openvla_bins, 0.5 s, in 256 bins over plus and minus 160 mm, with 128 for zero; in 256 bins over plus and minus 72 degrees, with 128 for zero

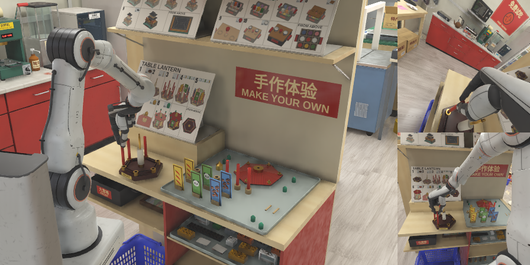R -306 35 1662, -3 90 43, -60 -36 71, 0, tips 22 52 176, 23 79 178, 9 63 89, -15 60 80, -31 59 73. Base. Camera 831, 0 -92 -39

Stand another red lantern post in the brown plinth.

129 129 127 128 128 128 0 128 128 128 128 128 128 128 128 128 128 128 128 128 128 128 128 128 128
